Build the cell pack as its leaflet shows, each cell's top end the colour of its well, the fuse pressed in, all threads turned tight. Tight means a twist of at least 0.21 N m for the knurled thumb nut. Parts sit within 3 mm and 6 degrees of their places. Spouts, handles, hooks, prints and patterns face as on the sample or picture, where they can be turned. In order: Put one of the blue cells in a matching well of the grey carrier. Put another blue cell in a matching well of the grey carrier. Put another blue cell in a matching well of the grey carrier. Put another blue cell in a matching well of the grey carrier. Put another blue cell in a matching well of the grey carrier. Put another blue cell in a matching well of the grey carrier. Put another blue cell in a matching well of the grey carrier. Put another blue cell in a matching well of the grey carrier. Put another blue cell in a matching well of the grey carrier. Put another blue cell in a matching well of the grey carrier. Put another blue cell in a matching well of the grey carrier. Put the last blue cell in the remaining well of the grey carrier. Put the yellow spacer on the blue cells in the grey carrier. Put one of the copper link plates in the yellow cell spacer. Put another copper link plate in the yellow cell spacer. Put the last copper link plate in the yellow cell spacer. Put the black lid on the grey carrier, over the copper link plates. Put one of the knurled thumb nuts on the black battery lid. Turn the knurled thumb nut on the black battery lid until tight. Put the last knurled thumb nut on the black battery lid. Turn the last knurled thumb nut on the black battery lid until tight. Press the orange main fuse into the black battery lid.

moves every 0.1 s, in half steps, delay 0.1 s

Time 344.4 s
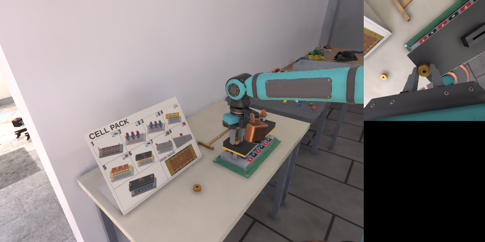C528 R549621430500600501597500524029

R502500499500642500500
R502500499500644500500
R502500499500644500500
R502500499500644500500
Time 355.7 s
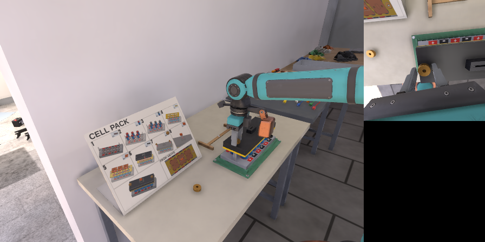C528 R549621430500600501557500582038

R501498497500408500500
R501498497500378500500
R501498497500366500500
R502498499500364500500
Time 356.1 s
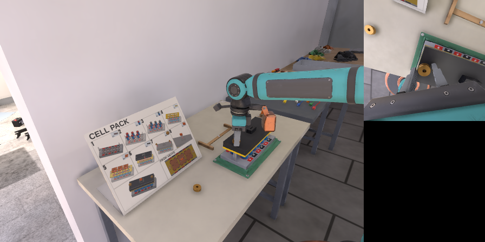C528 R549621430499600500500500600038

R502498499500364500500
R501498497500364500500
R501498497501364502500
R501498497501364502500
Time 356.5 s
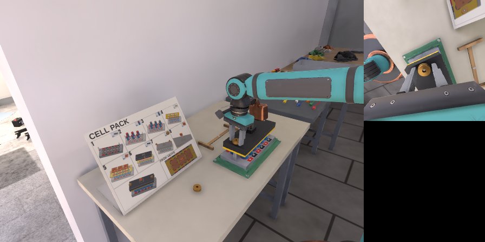C528 R549621430499600499435500576038

R502498499501364502500
R502498499502364499500
R502498499502364499500
R502498499500364500500
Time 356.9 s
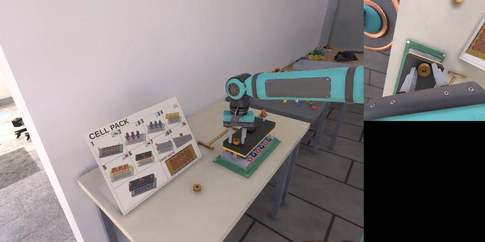C528 R549621430500600499400500506038

R502498499500364500500
R502498499499364503500
R501498497501364502500
R503498496498364501500
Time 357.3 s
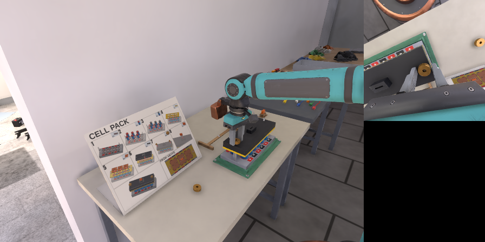C528 R549621430500600499434500425038

R502498499500364500500
R502498499500364500500
R502498499500364500500
R502498499500364500500
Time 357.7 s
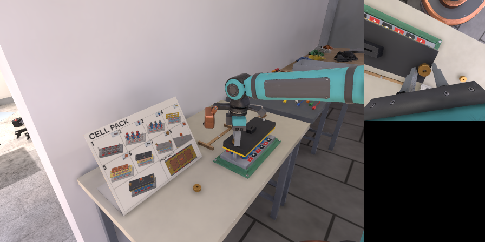C528 R549621430501600500498500400038

R502498499500364500500
R500498500498366501500
R502498499498366501500
R502498499500364500500
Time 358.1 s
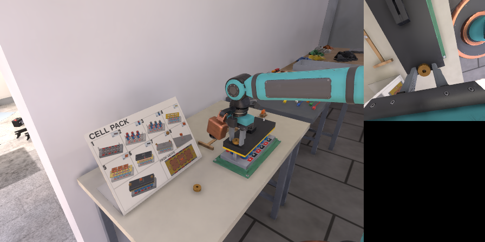C528 R549621430501600500571500429038

R502498499500372500500
R502496499500406500500
R500498500500446500500
R500498500500478500500
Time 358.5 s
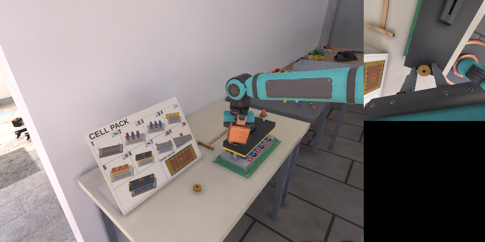C528 R549621430500600501600500492038

hold
hold
R502498499500500500462
hold
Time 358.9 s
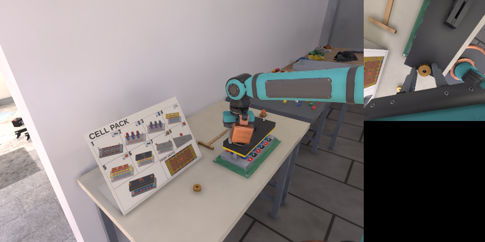C528 R549621430500600501600500496028

hold
hold
R502498499500510500500
R502498499500550500500
R501498497500594500500
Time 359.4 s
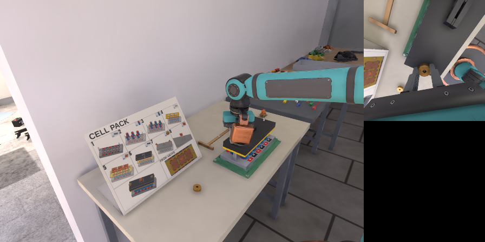C528 R549621430500600501600500493027

R501498497500624500500
R501498497500634500500
R501498497500636500500
R501498497500638500500
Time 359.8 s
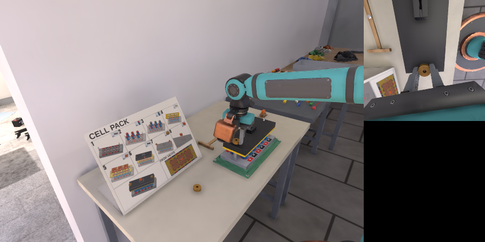C528 R549621430501600500572500430027

R501498497500638500500
R501498497500638500500
R501498497500638500500
R501498497500638500500
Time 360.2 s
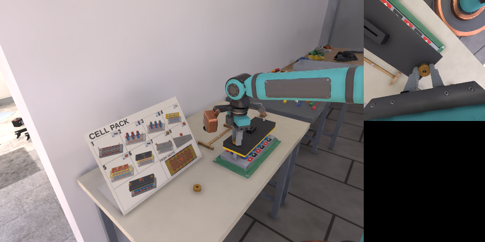C528 R549621430501600500498500400027

R502498499500638500500
R500498500500636500500
R500498500500636500500
R500498500500638500500
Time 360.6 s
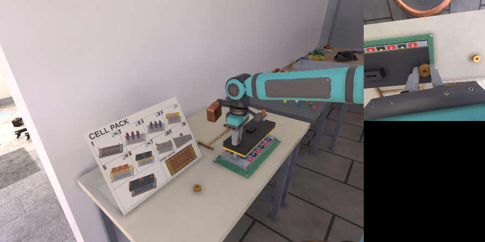C528 R549621430500600499426500432027

R500496500500638500500
R500496500500638500500
R500496500500638500500
R502496499500638500500
